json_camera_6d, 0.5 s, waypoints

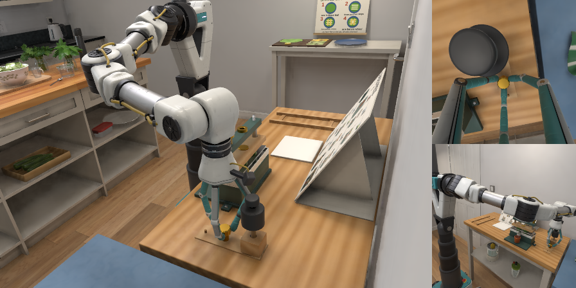R 18 196 742, 8 89 45, -96 19 -21, 25, tips 0 -21 199, 16 9 199, -15 9 199. Base. Camera 539, -8 -89 -44
{"arm": {"position": [0.018, 0.196, 0.742], "rotation": [0.273, 0.412, -0.869, -0.959, 0.190, -0.211], "gripper": 0.025, "thumb": [0.000, -0.021, 0.199], "index": [0.016, 0.009, 0.199], "middle": [-0.015, 0.009, 0.199]}, "base": [0.000, 0.000, 0.000]}

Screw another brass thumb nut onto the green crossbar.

{"arm": {"position": [0.016, 0.174, 0.730], "rotation": [0.273, 0.412, -0.869, -0.959, 0.190, -0.211], "gripper": 0.010, "thumb": [0.000, -0.012, 0.196], "index": [0.005, 0.003, 0.195], "middle": [-0.004, 0.002, 0.194]}, "base": [0.000, 0.001, 0.000]}
